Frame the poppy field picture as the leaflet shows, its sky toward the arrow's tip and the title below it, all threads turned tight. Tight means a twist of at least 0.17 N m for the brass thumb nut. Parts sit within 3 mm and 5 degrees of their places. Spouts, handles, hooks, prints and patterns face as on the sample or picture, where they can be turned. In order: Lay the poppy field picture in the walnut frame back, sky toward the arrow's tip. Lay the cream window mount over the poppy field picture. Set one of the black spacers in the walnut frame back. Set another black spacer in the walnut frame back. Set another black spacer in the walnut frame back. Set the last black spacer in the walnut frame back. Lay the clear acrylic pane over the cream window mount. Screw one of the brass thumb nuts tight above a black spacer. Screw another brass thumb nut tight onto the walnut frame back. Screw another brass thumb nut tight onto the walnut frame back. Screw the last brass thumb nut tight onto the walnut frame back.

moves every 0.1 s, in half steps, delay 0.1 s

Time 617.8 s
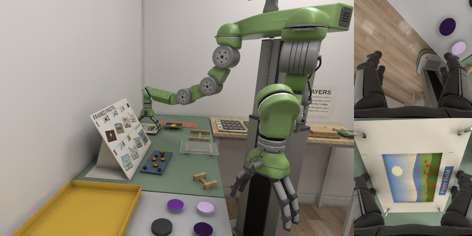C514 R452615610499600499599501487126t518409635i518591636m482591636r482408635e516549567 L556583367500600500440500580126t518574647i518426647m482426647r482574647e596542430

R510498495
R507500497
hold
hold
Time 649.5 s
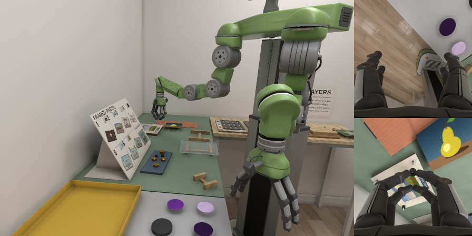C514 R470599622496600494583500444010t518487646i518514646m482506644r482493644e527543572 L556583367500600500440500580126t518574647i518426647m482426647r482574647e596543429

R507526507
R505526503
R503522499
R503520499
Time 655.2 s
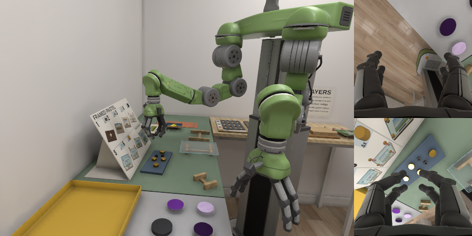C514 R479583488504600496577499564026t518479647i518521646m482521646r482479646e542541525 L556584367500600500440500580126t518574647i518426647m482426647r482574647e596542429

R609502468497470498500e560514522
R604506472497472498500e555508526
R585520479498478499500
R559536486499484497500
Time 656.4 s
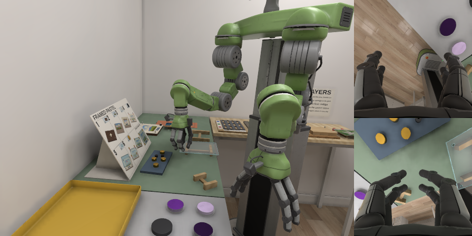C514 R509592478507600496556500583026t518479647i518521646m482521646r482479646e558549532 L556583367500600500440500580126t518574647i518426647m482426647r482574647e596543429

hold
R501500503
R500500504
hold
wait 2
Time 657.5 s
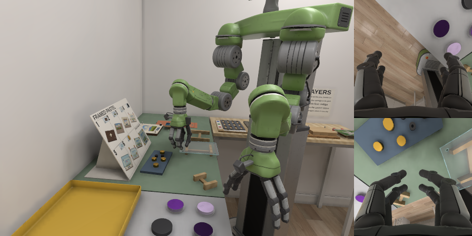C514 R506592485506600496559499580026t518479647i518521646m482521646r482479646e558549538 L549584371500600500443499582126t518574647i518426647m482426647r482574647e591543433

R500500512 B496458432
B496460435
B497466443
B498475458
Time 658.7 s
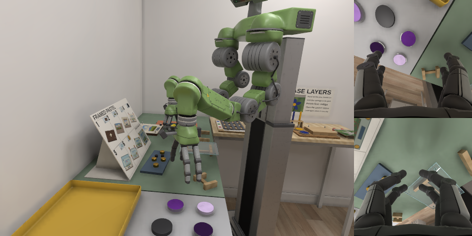C514 R498592534505600494579500562026t518479647i518521646m482521646r482479646e563549570 L509584413500600500467500595126t518574647i518426647m482426647r482574647e566543461

R490506460494490491500
R480512432489484488500
R474516412485478483500
R471516401481476481500
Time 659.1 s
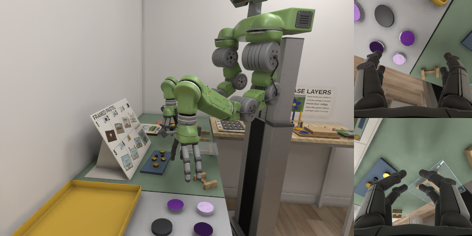C514 R496594527511599491575498567026t518479647i518521646m482521646r482479646e556549567 L509583414500600500467500595126t518574647i518426647m482426647r482574647e566543461

R470516400479476481500
R473516409479478484500
R479512422482482488500
R485508445485488493500
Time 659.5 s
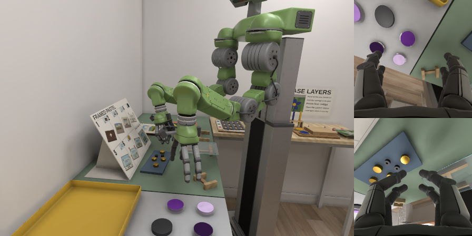C514 R490597507527595482562497579026t518479647i518521646m482521646r482479646e540548556 L509584414500600500467500595126t518574647i518426647m482426647r482574647e566543461

R492504469491494496500
R497502486494498498500
R499500494
hold
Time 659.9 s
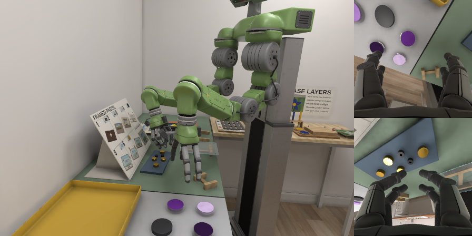C514 R488599498533592478557500582026t518479647i518521646m482521646r482479646e534548552 L509584414500600500467500595126t518574647i518426647m482426647r482574647e566543461

R500498500500498500500
hold
hold
hold
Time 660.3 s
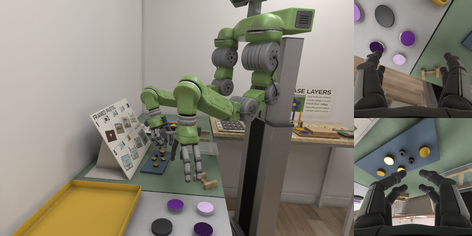C514 R488598497533592478556500583026t518479647i518521646m482521646r482479646e533547552 L509584414500600500467500595126t518574647i518426647m482426647r482574647e566543461

hold
hold
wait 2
R503516499
R502534497
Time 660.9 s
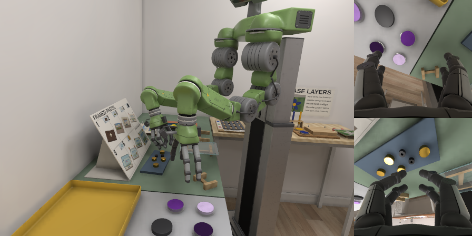C514 R488599497533592478556500583026t518479647i518521646m482521646r482479646e533548552 L509584414500600500467500595126t518574647i518426647m482426647r482574647e566543461

R504542498
R503536499
R503530499
R502522501
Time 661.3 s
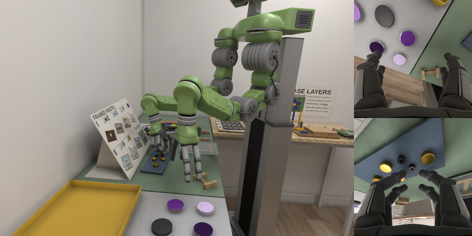C514 R488607497533592478556500583026t518479647i518521646m482521646r482479646e533551551 L509584414500600500467500595126t518574647i518426647m482426647r482574647e566543461

R502514501
R501508503
hold
hold
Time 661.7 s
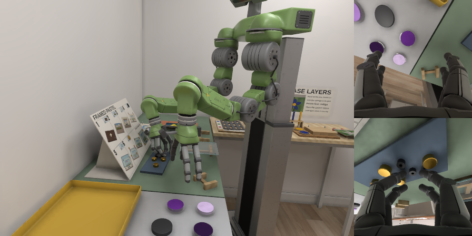C514 R488610496533592478556500583025t518480646i518521646m482521646r482479646e533552551 L509584414500600500467500595126t518574647i518426647m482426647r482574647e566543461

Rt500502500i500498500m500498500r500502500
Rt500508500i500493500m500493500r500508500
Rt500504500i500497500m500497500r500503500
Rt500504498i500494498m500494498r500506498
Rt500506498i500490497m500490497r500510497
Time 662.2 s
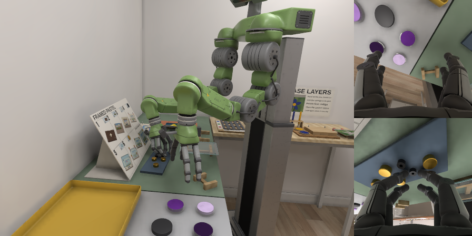C514 R488610496533592478556500583016t518485646i518517646m482517646r482484646e533552551 L509584414500600500467500595126t518574647i518426647m482426647r482574647e566543461

R503500502
Rt500504499i500494499m500495499r500505499
Ri500496499m500499500r500499500
Rt500501500i500499500m500504502r500496502
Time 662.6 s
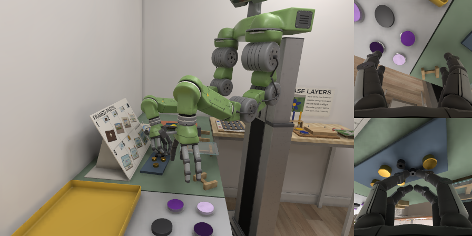C514 R488610496533592478556500583011t518486646i518514645m482508644r482492644e533552551 L509584414500600500467500595126t518574647i518426647m482426647r482574647e566543461

Rm500504501r500496501
hold
R502490501t500502499i500497499m500500499r500500499
R502474501t500503499i500496498m500498499r500502499
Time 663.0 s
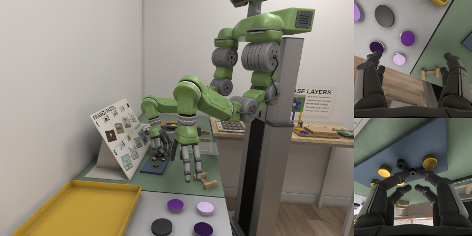C514 R488610496533592478556500583012t518486646i518514646m482511645r482489645e533552551 L509584414500600500467500595126t518574647i518426647m482426647r482574647e566543461

R502456504500502500500t500502499i500497499m500499500r500501500
R502446508500504500500m500500501
R498444522503510502500
R493452541508518503500t500503499i500496499
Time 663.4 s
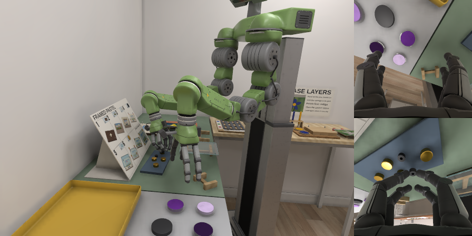C514 R488602497532592478557500582012t518486646i518514646m482511645r482490644e534550552 L509584414500600500467500595126t518574647i518426647m482426647r482574647e566543461

R488464563512528500500m500498499r500501499
R481480588516542501500t500504499i500494498m500497499r500502499
R479494606519550503500t500505499i500493498m500497499r500503499
R478500612518554505500t500505498i500492497m500497498r500503499
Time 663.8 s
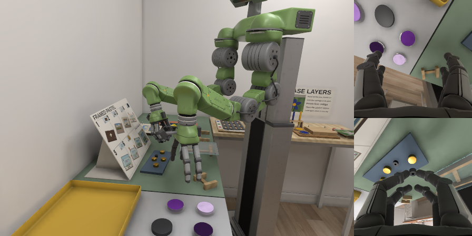C514 R485595509526594479572495569012t518486646i518514646m482510644r482490644e537548557 L509584414500600500467500595126t518574647i518426647m482426647r482574647e566543461

R478500612517554506500m500497499r500503499
R478500612517554506500t500506498i500491497m500497499r500503499
R476500611516556505500
R473500611513556506500
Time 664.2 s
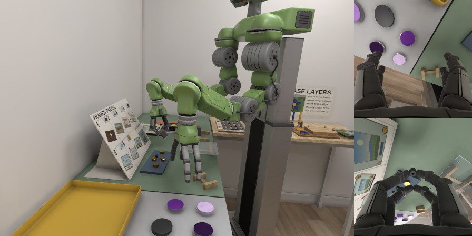C514 R480595532515597482593493536011t518487646i518514646m482507643r482493643e543550565 L509584414500600500467500595126t518574647i518426647m482426647r482574647e566543461

R472502610512556508500
R470502609511556509500
R468502608509556508500
R466500609506556509500
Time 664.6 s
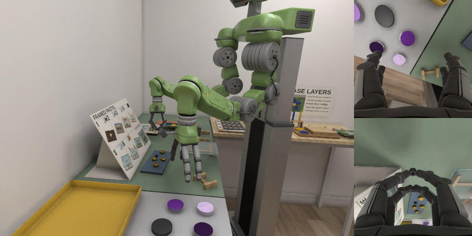C514 R475595551505599485600495501011t518487646i518514646m482507643r482493643e546553571 L509584414500600500467500595126t518574647i518426647m482426647r482574647e566543461

R462502607505558510500
R461502605502558511500
R459502604502556511500
R457502603500556512500
